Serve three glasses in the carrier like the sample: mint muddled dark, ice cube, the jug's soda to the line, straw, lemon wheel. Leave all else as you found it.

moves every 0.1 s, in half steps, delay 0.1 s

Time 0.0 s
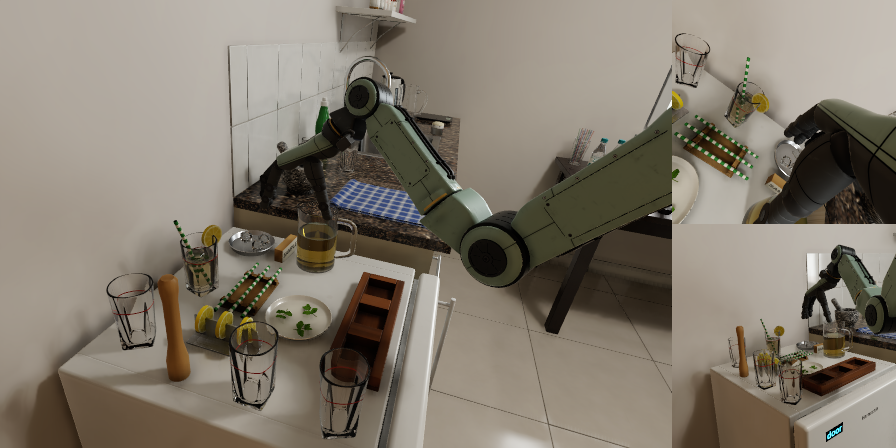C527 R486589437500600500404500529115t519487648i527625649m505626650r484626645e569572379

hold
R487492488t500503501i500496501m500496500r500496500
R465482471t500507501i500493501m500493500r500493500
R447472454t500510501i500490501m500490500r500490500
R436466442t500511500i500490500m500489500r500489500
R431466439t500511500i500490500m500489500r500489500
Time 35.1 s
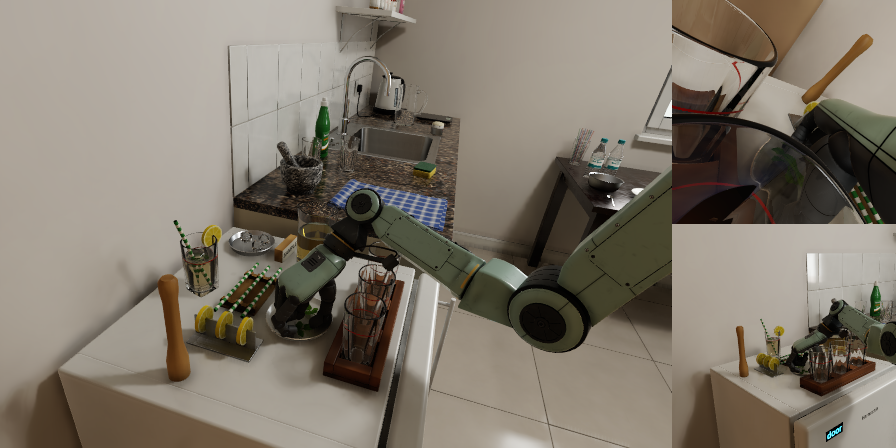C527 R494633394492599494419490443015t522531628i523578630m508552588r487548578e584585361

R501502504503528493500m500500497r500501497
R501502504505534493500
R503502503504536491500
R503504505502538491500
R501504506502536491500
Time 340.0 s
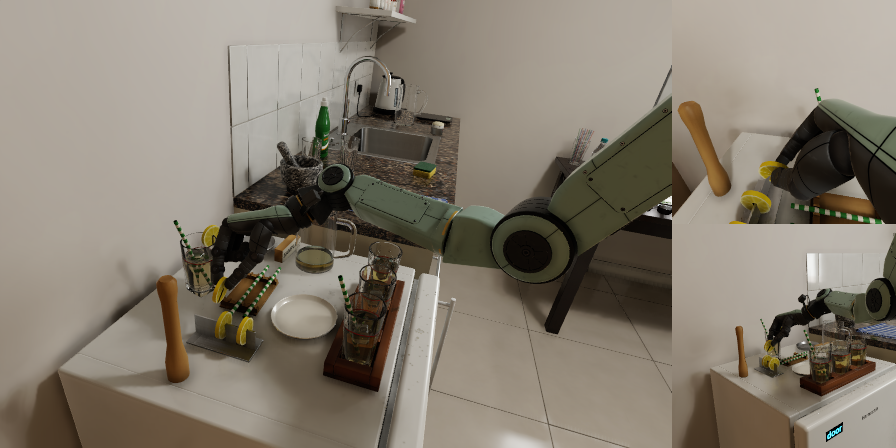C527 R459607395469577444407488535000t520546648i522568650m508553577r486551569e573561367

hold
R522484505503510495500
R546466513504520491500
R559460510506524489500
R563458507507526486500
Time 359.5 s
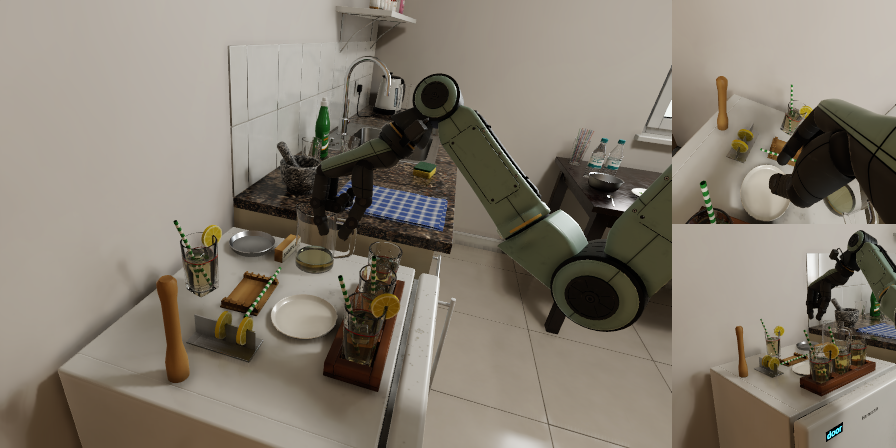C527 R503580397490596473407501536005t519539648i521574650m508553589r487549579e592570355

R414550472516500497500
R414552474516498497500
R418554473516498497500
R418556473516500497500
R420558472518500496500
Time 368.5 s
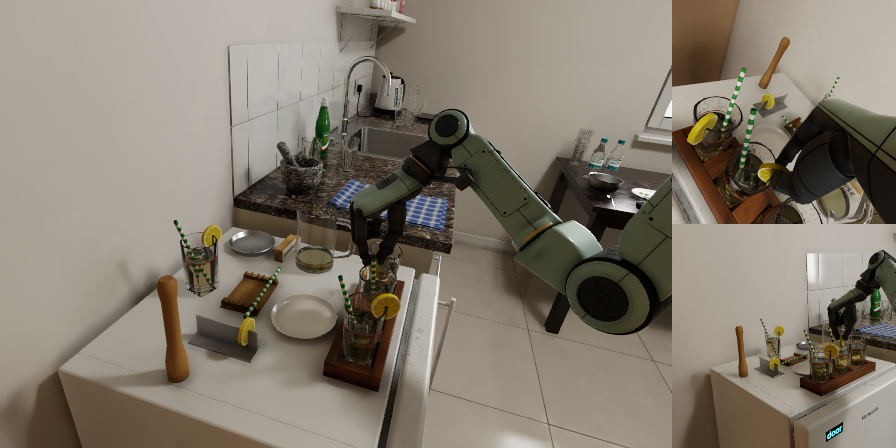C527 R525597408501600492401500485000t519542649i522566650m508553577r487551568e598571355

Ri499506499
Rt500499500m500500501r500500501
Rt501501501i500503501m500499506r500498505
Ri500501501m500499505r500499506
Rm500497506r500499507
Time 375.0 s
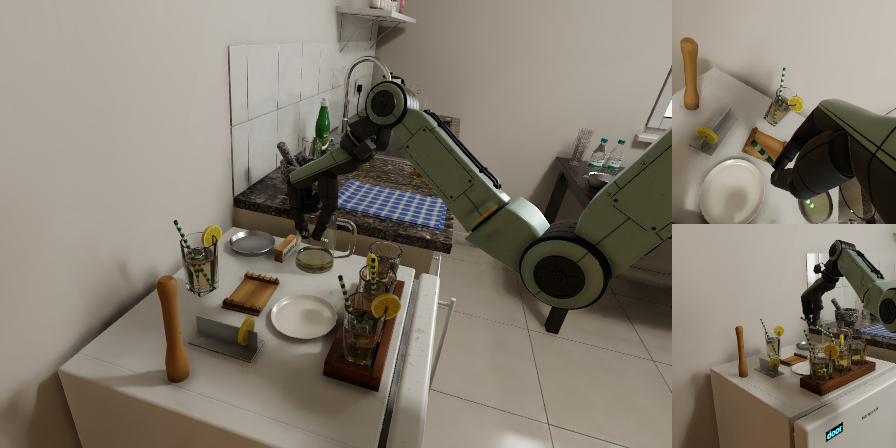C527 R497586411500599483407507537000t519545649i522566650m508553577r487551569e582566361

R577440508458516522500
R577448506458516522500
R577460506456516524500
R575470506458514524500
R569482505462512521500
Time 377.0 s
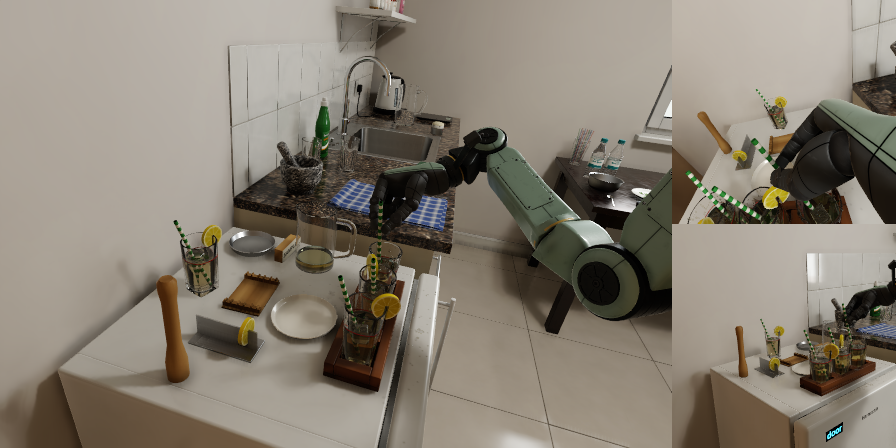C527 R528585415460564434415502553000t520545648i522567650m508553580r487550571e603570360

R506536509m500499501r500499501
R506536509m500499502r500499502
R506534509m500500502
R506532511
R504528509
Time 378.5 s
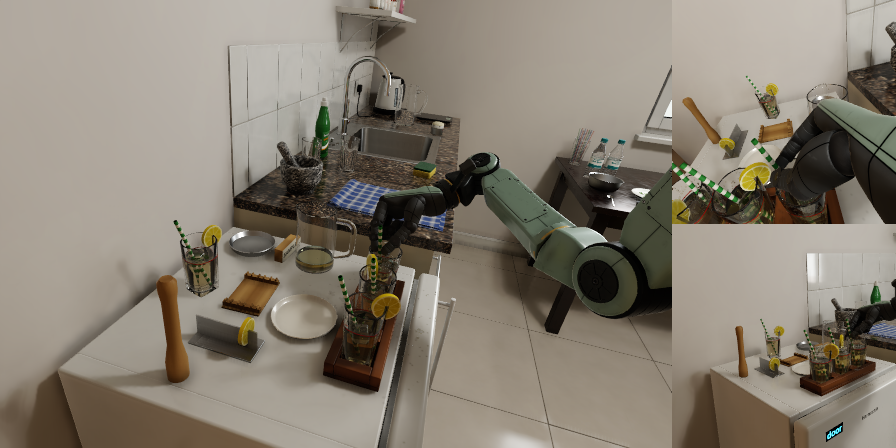C527 R531598419460564434415502553000t520545649i522567651m508553582r487550572e604570360

Rt500499500i500501500
Ri500501500
Rt500499500i500501500
Rt501499500i500502500
Rt500495500i499505500
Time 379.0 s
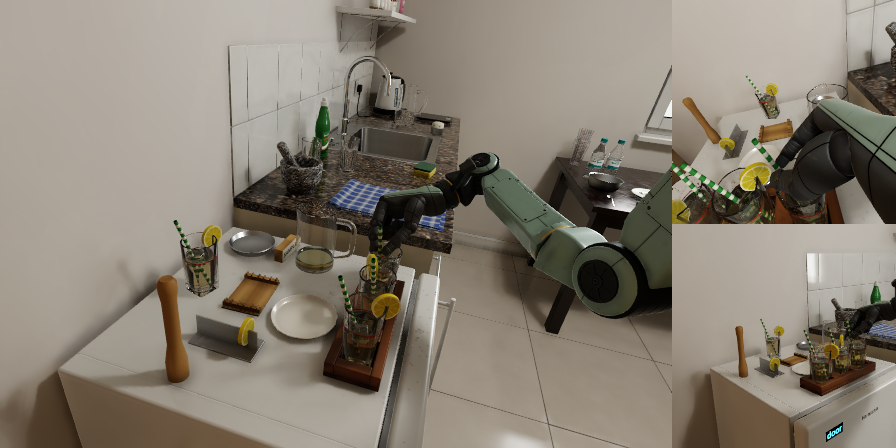C527 R531598419460564434415502553000t519543649i522569651m508553582r487550572e604570360

Rt500495500i499505500m500500503r500499504
Rr500499505
Rm500501504r500499506
Rm500500503
hold
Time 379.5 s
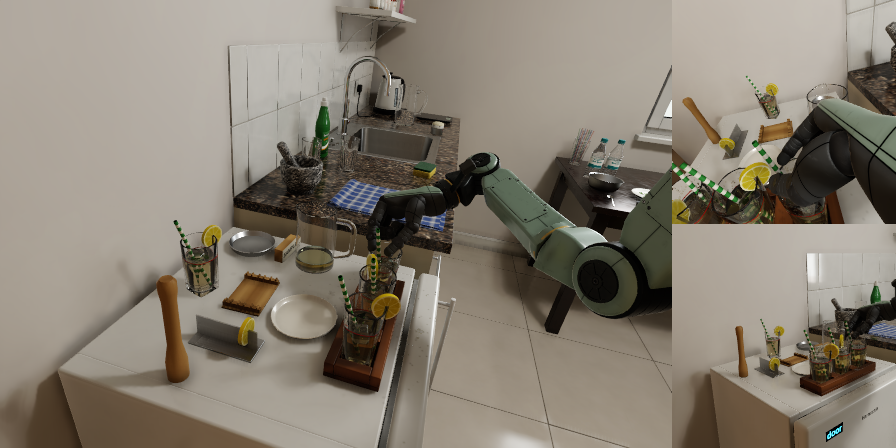C527 R531598419460564434415502553006t519539649i521574651m508553585r487549578e604570360

Rm500500502r500500501
Rm500500502r500500501
Rm500500502
hold
R504490507m500499501
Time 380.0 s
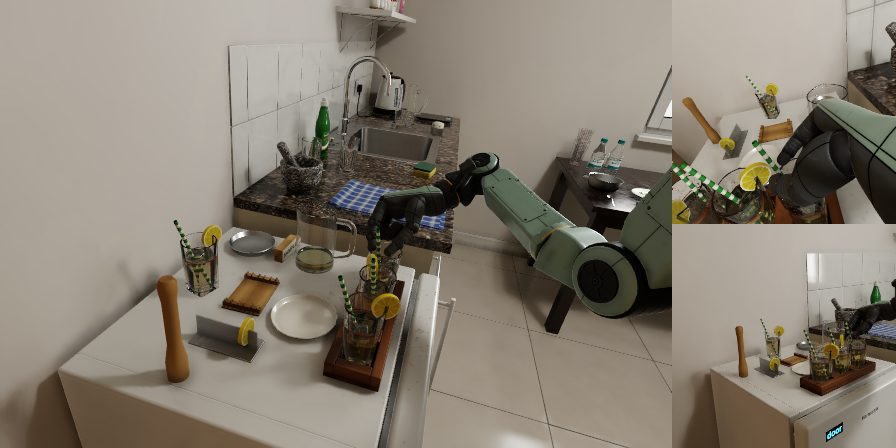C527 R531598419460564434415502553006t519538649i521574651m508553589r487549579e604570360

R513474522
R519460531502498500500
R519454531503500497500
R514448526511500494500
R509438514520498489500
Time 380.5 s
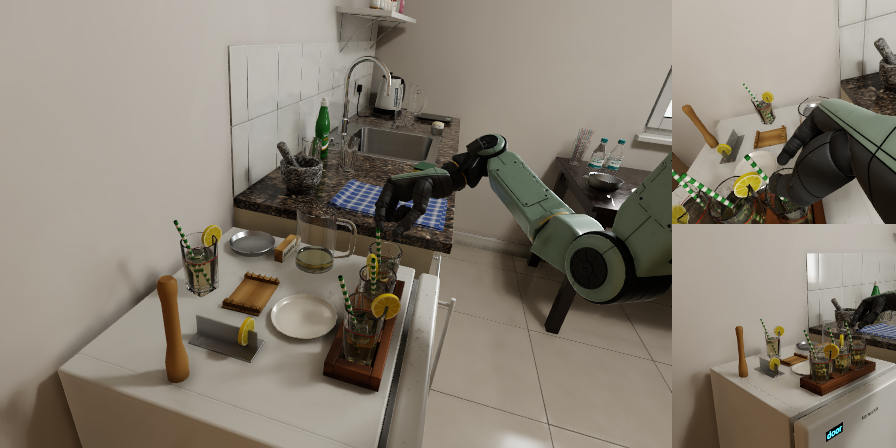C527 R534589425461566436415502553005t519538649i521574651m508552589r487549580e603569366

R504432507527498484500
R503434503531498483500
R493444495529498483500
R476460485529496483500
R454482469526494486500
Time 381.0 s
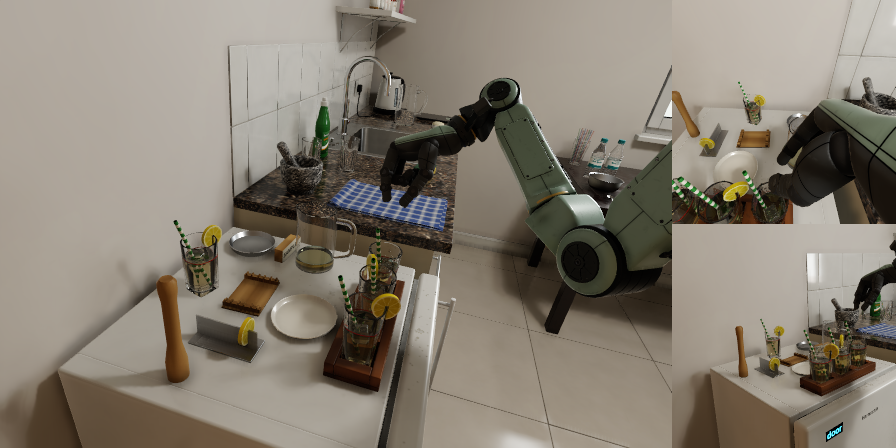C527 R535573427474586456415501553005t519538649i521574651m508552589r487549580e601568368

R432510453519494492500
R422528443515492493500
R422534441515492493500
R423536445515492495500
R423540445515492495500
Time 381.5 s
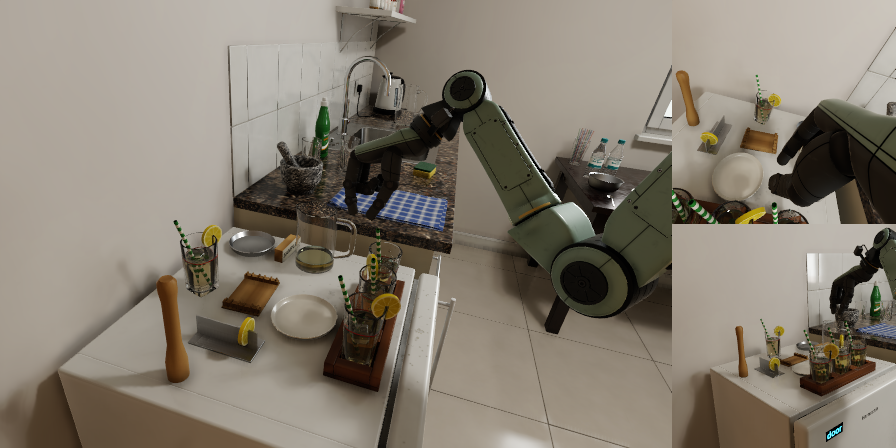C527 R516578414485595471411500546005t519538649i521574651m508552589r487549580e595569361

R423540445513494495500
R424542445513494495500
R424546445515492495500
R425548447513492495500
R427550446514494497500
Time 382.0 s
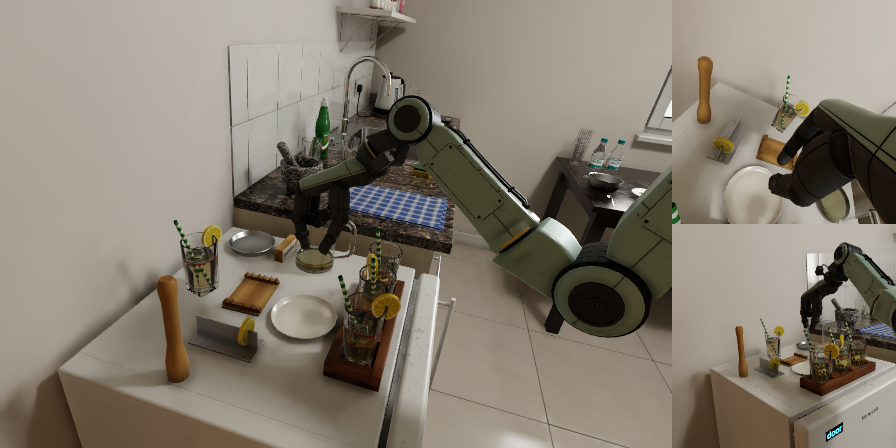C527 R495590400493598484408500540005t519538649i521574651m508552589r487549580e591570353

R427552446514494497500
R429552448513494495500
R430552450513494495500
R437550454511494495500
R449540464510494498500
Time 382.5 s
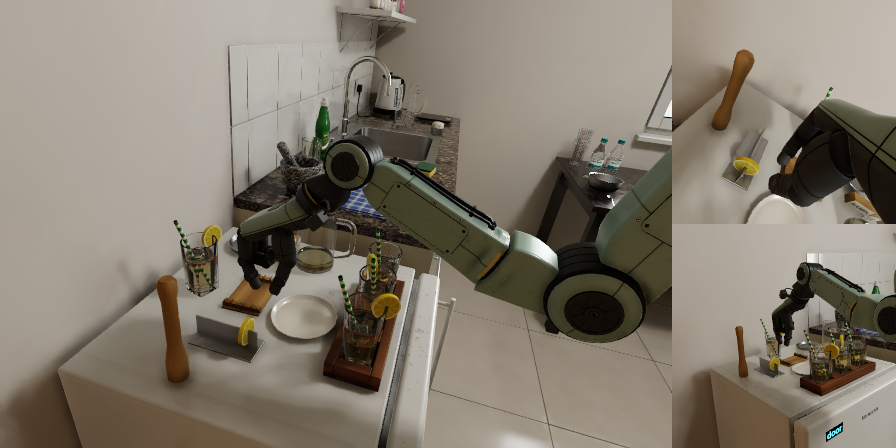C527 R476604386499600496406500534005t519538649i521574651m508552589r487549580e584569349

R466526477506496499500
R488512490
hold
hold
hold
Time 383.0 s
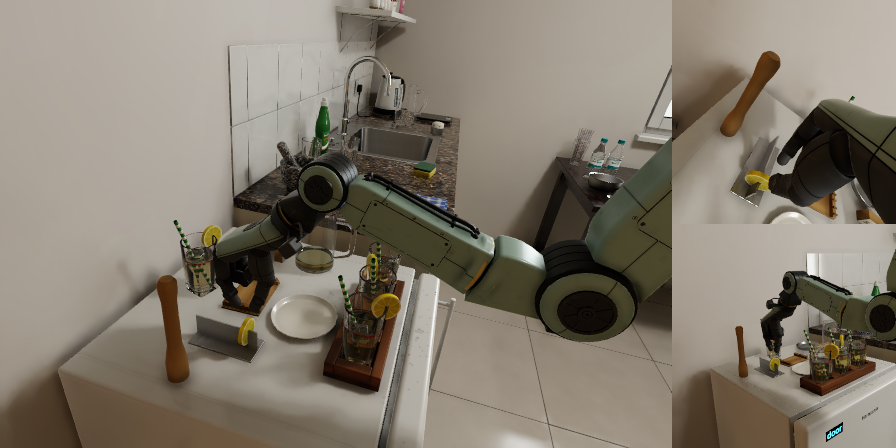C527 R470608382501600500405501532005t519538649i521574651m508552589r487549580e579568348

hold
R501518496
R502534491
R502536491
R501530496
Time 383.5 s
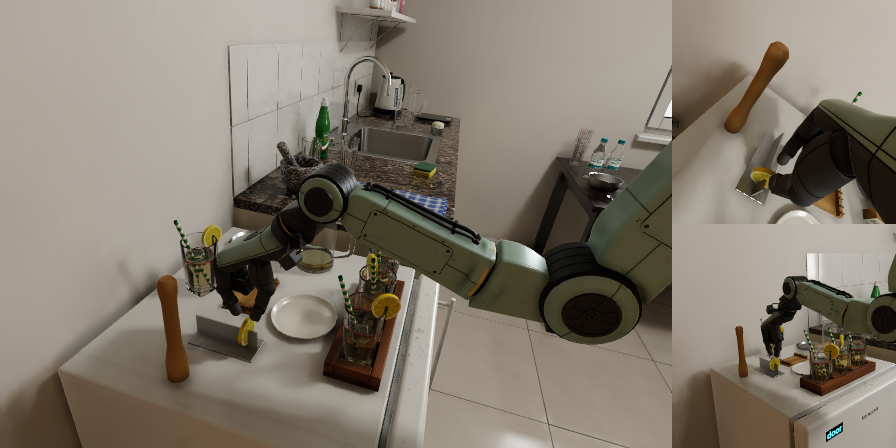C527 R471613381501600500405501532005t519538649i521574651m508552589r487549580e580568348

R502528500
R502524500
R502514500
R500504500
hold
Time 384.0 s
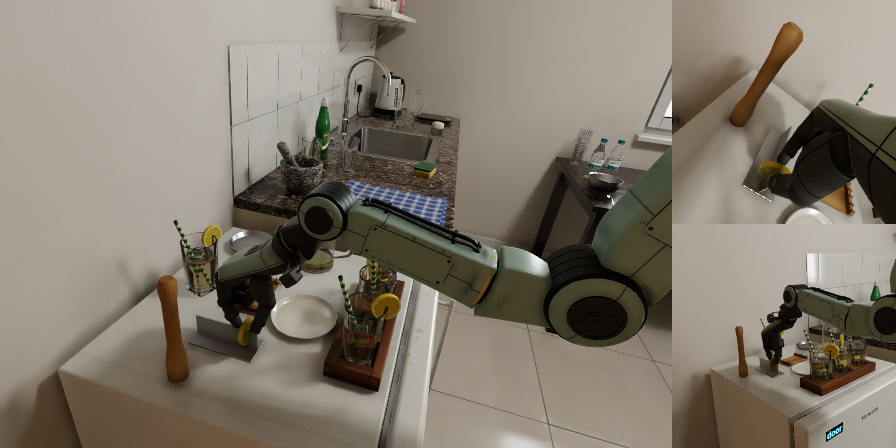C527 R471618381500600500405500532005t519538649i521573651m508552589r487549580e582568347

Ri500501499
Rt500502500i500497500
Rt500506500i501495500
Ri501496500
Rt500505500i501494500
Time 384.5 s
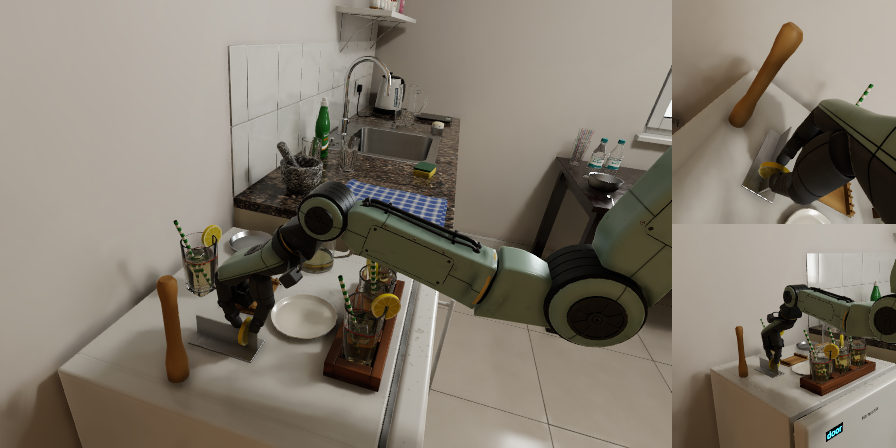C527 R471618381500600500405500532001t520541649i521571651m508552589r487549580e582568347

Rt500505500i501494500
Rt500505500
Rt500502499i500497499
Rt501506497i501494497m500500498r500500498
Rt501507497i501492497m500500496r500500496
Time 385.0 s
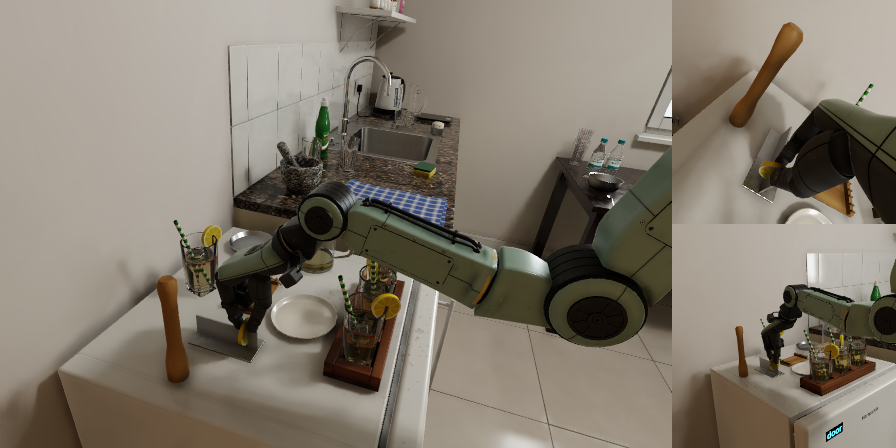C527 R471618381500600500405500532000t519545649i522567651m508552589r487549580e582568347

Rt501508497i501491497
Rt501507498i501492498m500500496r500500496
Rm500500496r500500497
Rm500500496r500500497
Rm500500496r500501497
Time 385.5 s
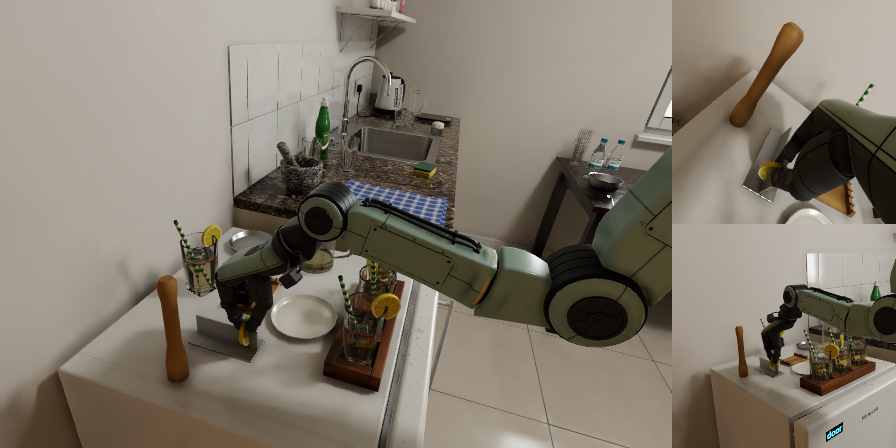C527 R471618380500600500405500532000t519545648i522566651m508552583r487549574e582568347

hold
Rm500500496r500501497
hold
Rm500501498r500501498
hold
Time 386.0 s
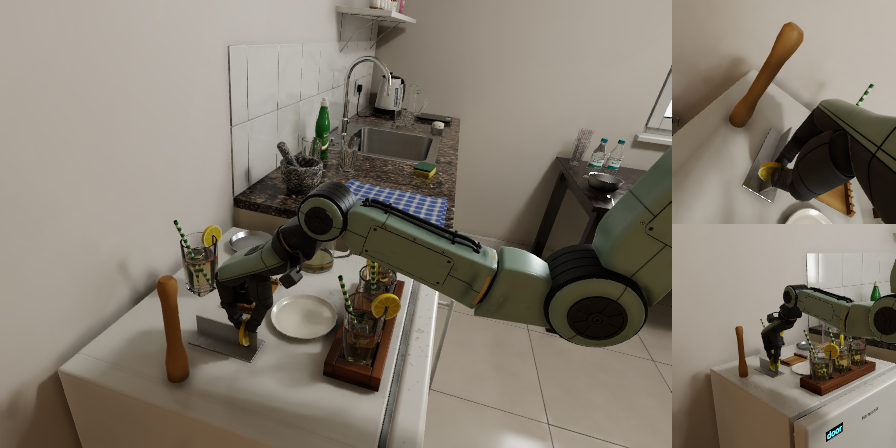C527 R471618380500600500405500532000t519545648i522566651m508552578r487550570e582568347

R500494500
R500482500
R500466500
R500458502
R503456503t501505499i501495498
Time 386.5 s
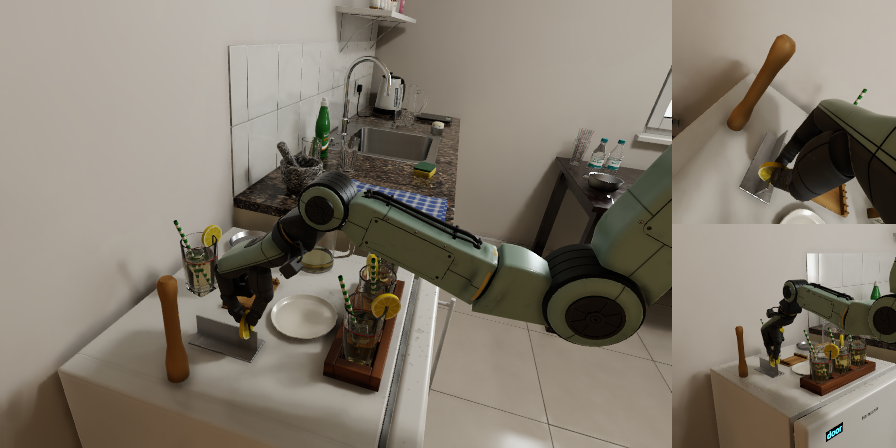C527 R471613380500600500405500532000t519545648i522566651m508553577r487551569e581568347

R508458508t501504499m500500502r500500501
R525460531500502500500m500500503r500499502
R545462556500504500500i501496499r500499503
R558462569500504500500m500500502
R561460575500504498500t501506499i501495499
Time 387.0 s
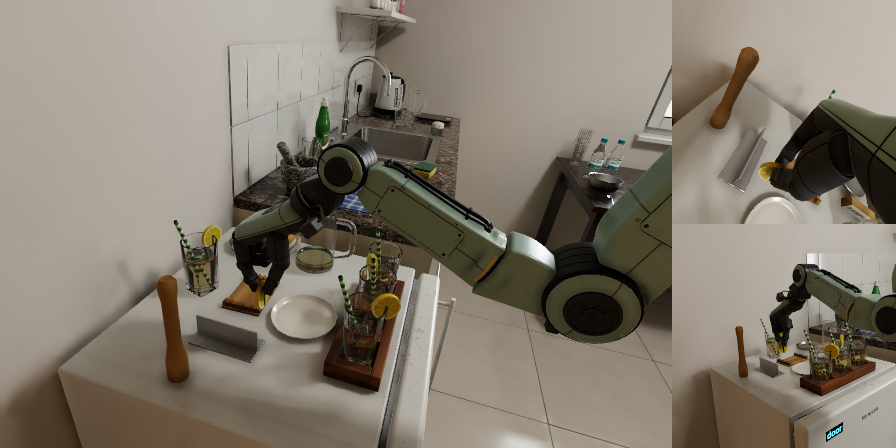C527 R478602389500600500406500534000t520545649i522567650m508553580r487550571e583568349

R563462574500506498500i501494498
R563462574t501507498i501493497m500500499r500501499
R567466571502504498500i501492497m500500498r500501498
R571468571500506498500t501508498m500500497r500501497
R576472567500506500500t501507498
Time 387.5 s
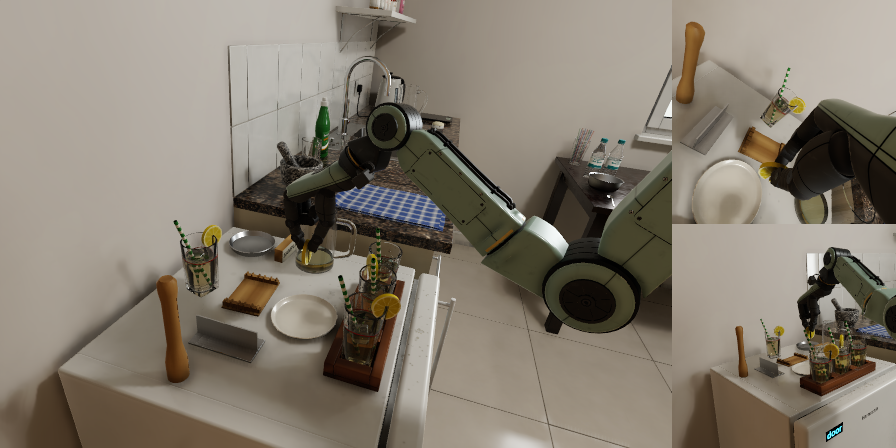C527 R496591410500600500407500538000t520545649i522566650m508553580r487551571e587569354

R580474564502506500500m500500498
R586482557502506498500
R589490550500504498500
R593498543500504498500
R595506532500506498500
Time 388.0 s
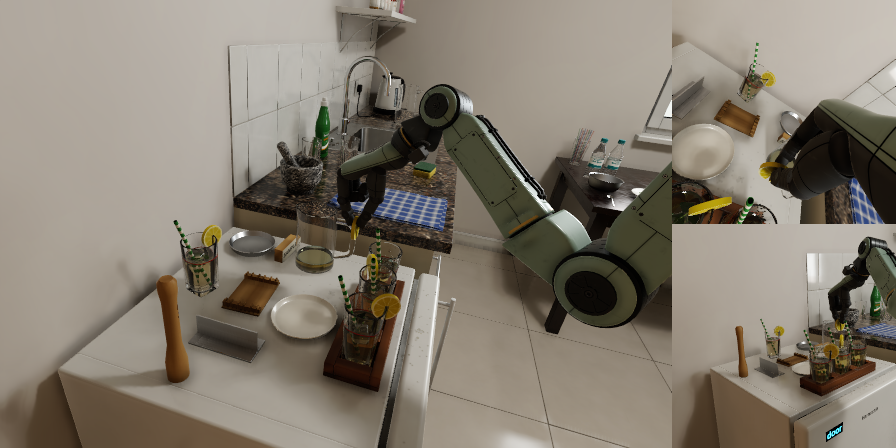C527 R519586426499600500409499542000t519546649i522567650m508553577r487551569e594570357

R582512521
R560510511
R532508505502502498500
Rt501506498i500493498
Rt501505498i500494498
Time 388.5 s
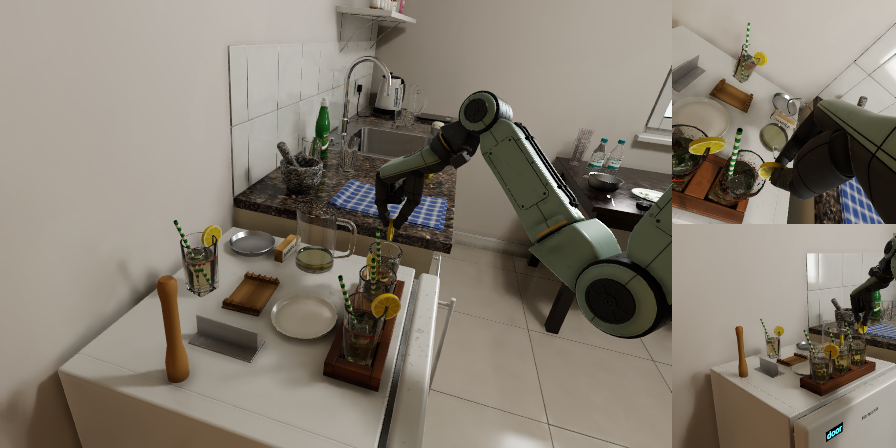C527 R536589430500600500411500545000t519546649i522567650m508553577r487551569e601571354

Rt501504499i500495499m500500502r500500501
R500500500m500500503r500499502
R502506500m500500504r500499503
R502514500
R502518500
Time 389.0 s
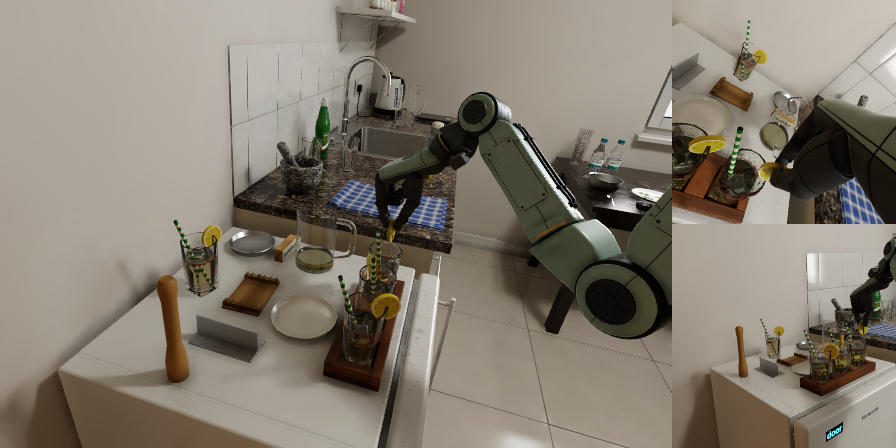C527 R536590430500600500411500545000t519545649i522566651m508553581r487550571e601571354

R500518500
R500520500
R500520500
R500520500
R500520500
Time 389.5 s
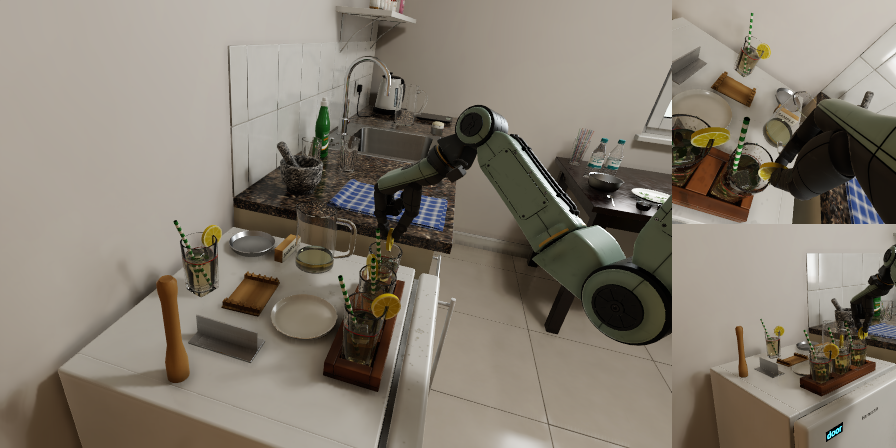C527 R536595430500600500411500545000t519545649i522566651m508553581r487550572e602572351

R500514500
hold
hold
hold
hold
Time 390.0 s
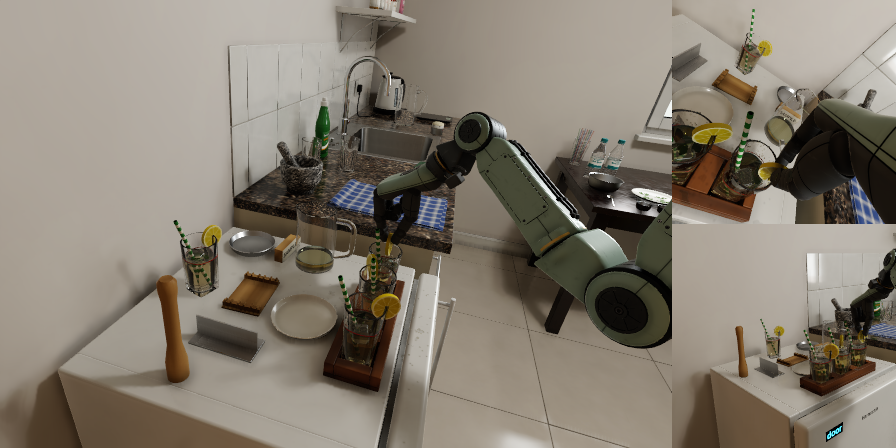C527 R536597430500600500411500545000t519545649i522566651m508553581r487550572e603572350

hold
Rt501504499i500497499r500500501
Rt500502500i500499500
Rt500499500i500501500r500500499
Rr500500499
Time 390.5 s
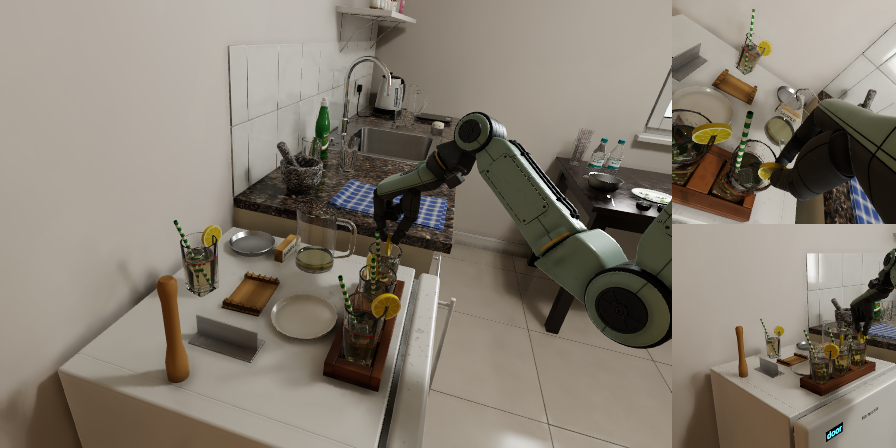C527 R536597430500600500411500545000t519544649i522567651m508553581r487550573e603572350

Rt500499500i500501500
Ri500502500
Rt500497500i499504500
Rt501494499i499509499m500500502r500499502
Rt500489499i498513499r500499505
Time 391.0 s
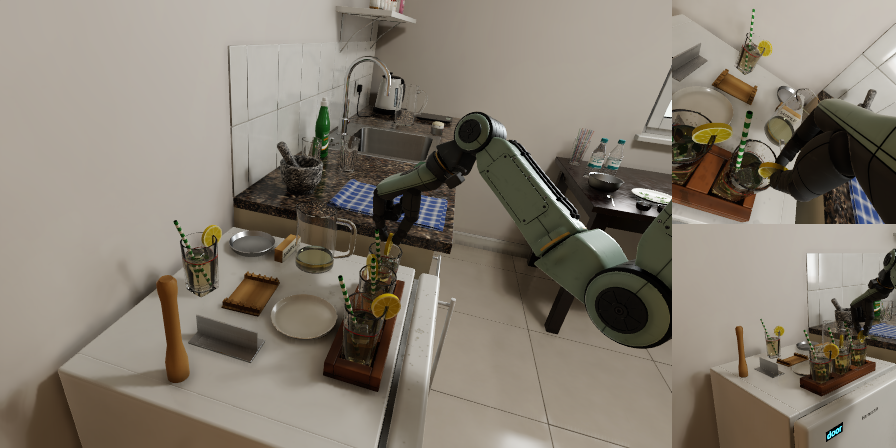C527 R536597430500600500411500545000t519542649i522568650m508553581r487550572e603572350

Rt500489500i498516499m500500503r500499506
Rt500489500m500500503r500500505
Rt500490500i499508500r500500503
Rt500490500i499507501m500500503r500500502
Rt500494500i500505501
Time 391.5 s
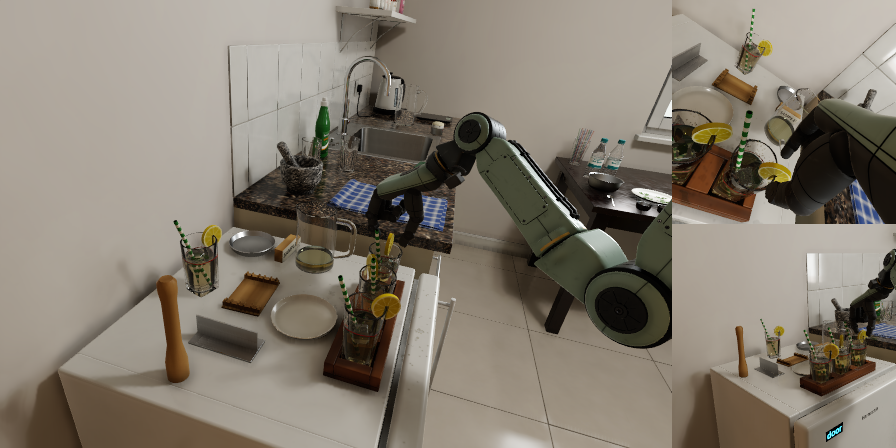C527 R536597430500600500411500545024t519526649i520586649m508553586r487549579e603572350

Rm499500502
Rm499500502
hold
Rm500499502
hold
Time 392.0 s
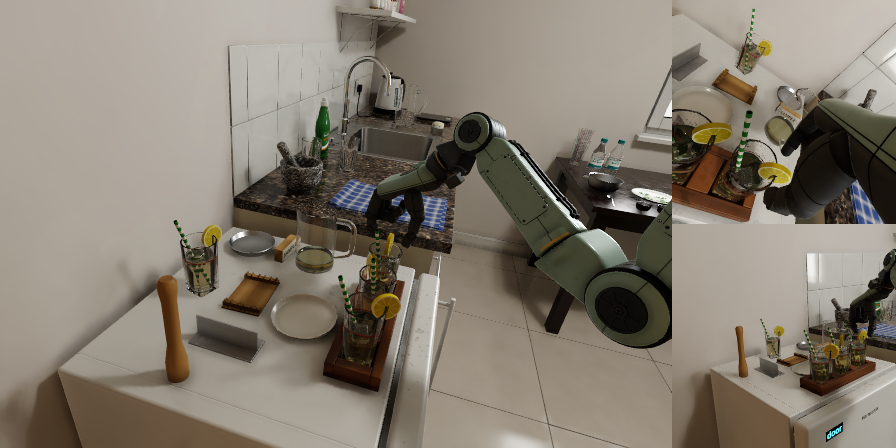C527 R536597430500600500411500545031t519522649i520591650m508553589r487549580e603572350

hold
hold
hold
R500496500
R500478500
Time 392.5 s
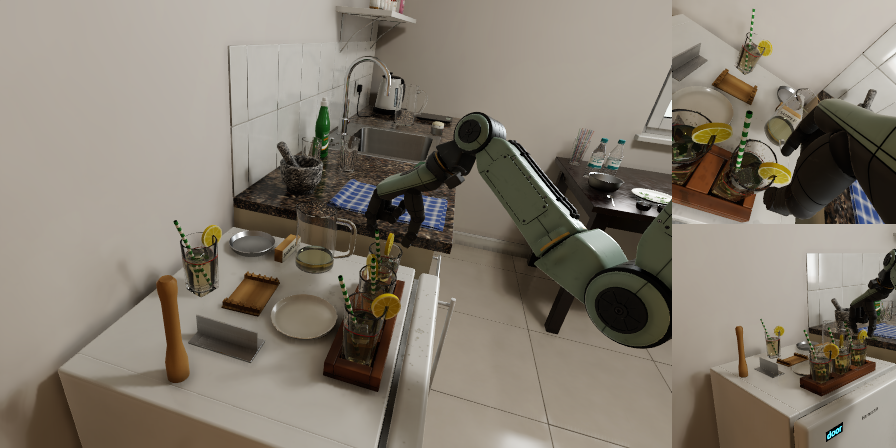C527 R536597430500600500411500545030t519522649i520591650m508552590r487549580e603572350

R502456502
R511442506
R523434509
R534430515
R541428518
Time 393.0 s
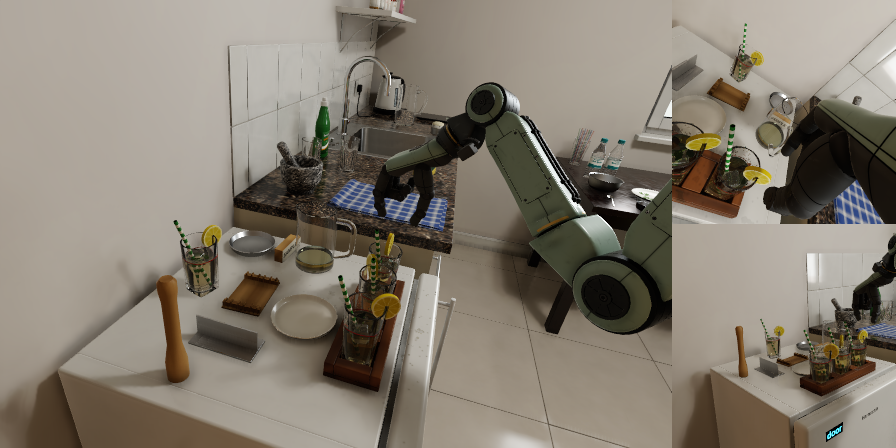C527 R540583432500600501411500545031t519522649i520591650m508552590r487549580e601571355

R538436516
R532448516
R518468508
R507490503
hold
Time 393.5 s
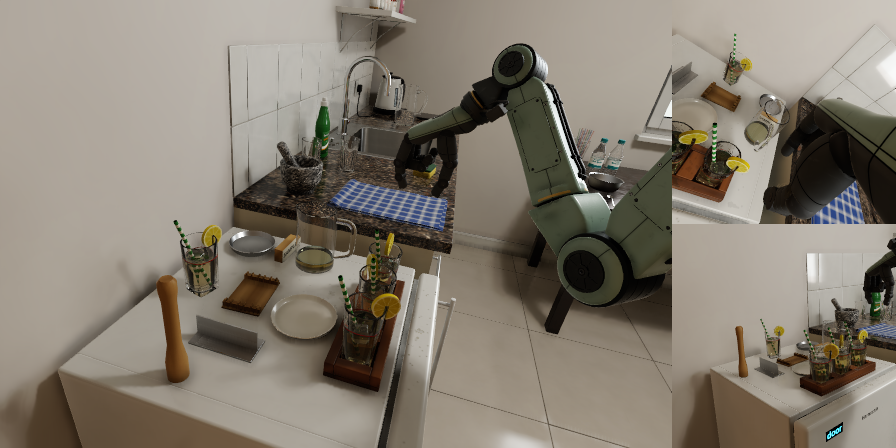C527 R548570435500600501411500545031t519522649i520591650m508552590r487549580e600569365

hold
hold
hold
hold
hold
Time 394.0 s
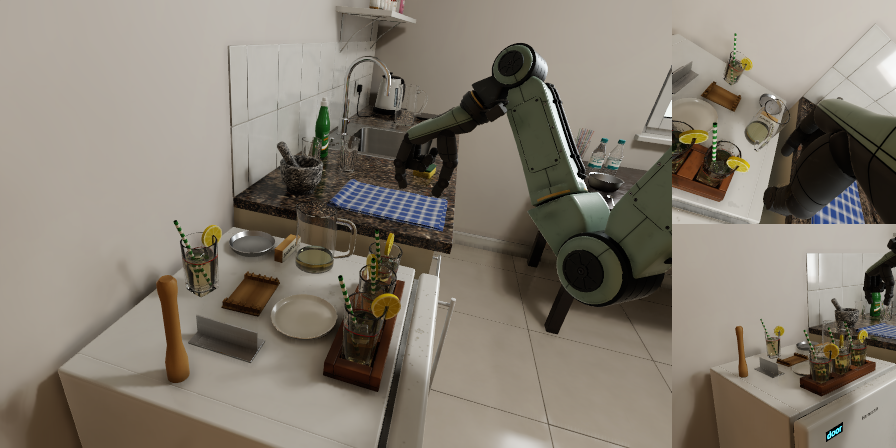C527 R548570435500600500411500545031t519522649i520591650m508552590r487549580e600568365

hold
hold
hold
hold
hold
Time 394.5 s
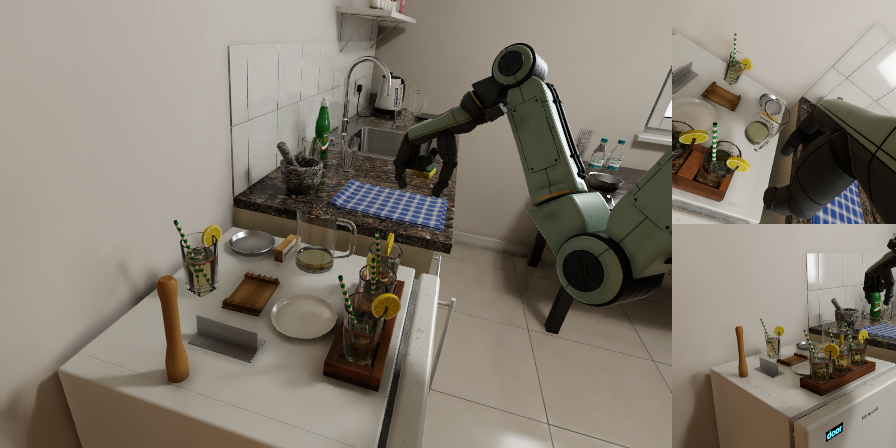C527 R548570435500600500411500545031t519522649i520591650m508552590r487549580e600568365

hold
hold
hold
hold
hold
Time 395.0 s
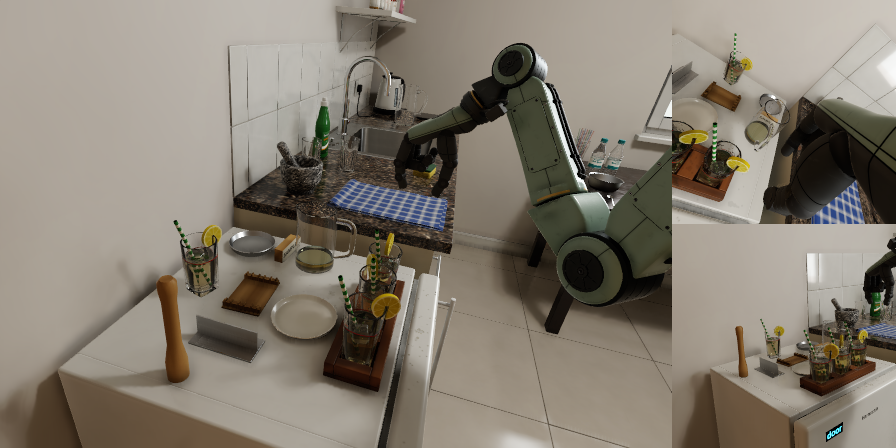C527 R548570435500600500411500545031t519522649i520591650m508552590r487549580e600568365

done
